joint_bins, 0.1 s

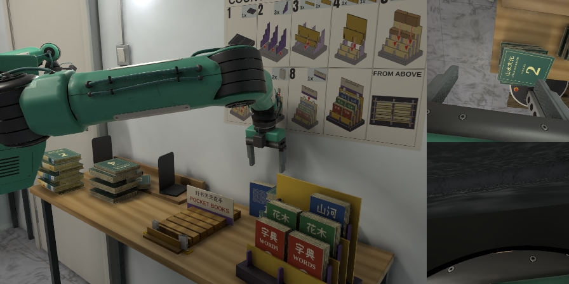R joints 103 47 -115 81 98 -66 26, 713 -355 958, 19 4 -98, 11 -99 -2, 94. L joints 131 85 -115 114 -81 103 -151, 443 491 1096, 1 0 -100, 0 -100 0, 110. Torso joints 627. Base. Camera -147 -945 1283, 70 67 -24, 69 -73 -1

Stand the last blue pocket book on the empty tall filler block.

125 127 128 128 126 130 129 218 128 128 128 128 128 128 128 255 128 128 128 128
